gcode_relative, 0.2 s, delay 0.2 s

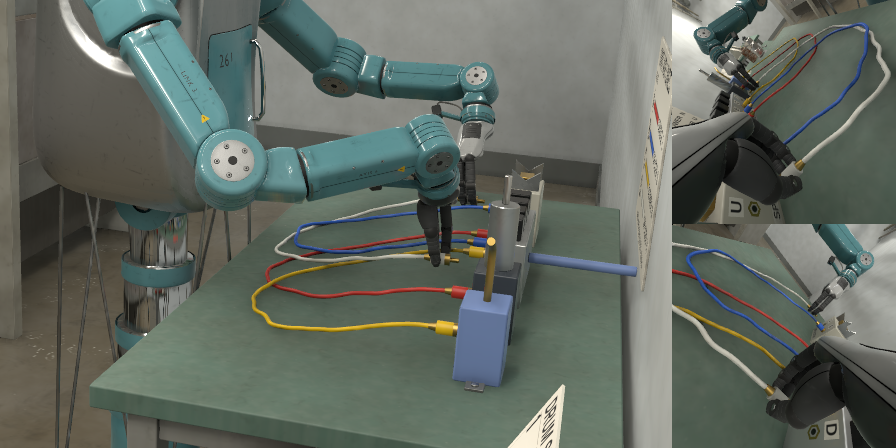R 487 -68 59, 12 4 -99, -1 100 4, 12, tips 14 33 124, 21 59 125, 5 60 124. L 483 302 59, 13 -3 -99, -1 100 -3, 13, tips 15 -32 124, 21 -59 125, 4 -60 125. Base. Camera 703 -1625 567, -23 93 -29, 97 25 6

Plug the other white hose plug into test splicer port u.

T1 G91 G1 X13.4 Y0.8 Z0.9 A-0.2 B0.5 C-1.0 S0.0
T2 G91 G1 X13.9 Y0.5 Z0.6 A0.0 B0.0 C0.0 S0.0
